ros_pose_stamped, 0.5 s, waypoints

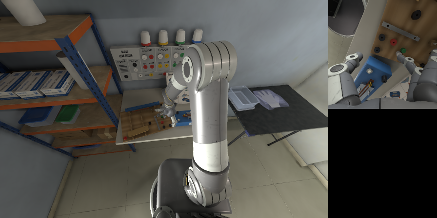R 495 134 940, 2 1 -100, 79 62 2, 97, tips 0 -67 176, 30 125 157, 0 53 178, -30 123 158. Base. Camera 15 158 1683, 61 1 -79, 2 -100 0
pose: {position: {x: 0.4948, y: 0.1339, z: 0.9396}, orientation: {x: 0.437, y: 0.899, z: 0.008, w: 0.005}}
gripper: {position: 0.0967}
thumb: {thumb_x: 0.0000, thumb_y: -0.0673, thumb_z: 0.1762}
index: {index_x: 0.0303, index_y: 0.1247, index_z: 0.1570}
middle: {middle_x: 0.0000, middle_y: 0.0527, middle_z: 0.1782}
ring: {ring_x: -0.0303, ring_y: 0.1232, ring_z: 0.1584}
base: {forward: 0.0000, left: 0.0000, turn_left: 0.000}

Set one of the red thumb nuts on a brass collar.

pose: {position: {x: 0.4611, y: 0.2219, z: 0.9323}, orientation: {x: 0.430, y: 0.903, z: 0.005, w: 0.001}}
gripper: {position: 0.0590}
thumb: {thumb_x: 0.0000, thumb_y: -0.0500, thumb_z: 0.1763}
index: {index_x: 0.0303, index_y: 0.1252, index_z: 0.1565}
middle: {middle_x: 0.0000, middle_y: 0.0302, middle_z: 0.1784}
ring: {ring_x: -0.0303, ring_y: 0.1249, ring_z: 0.1573}
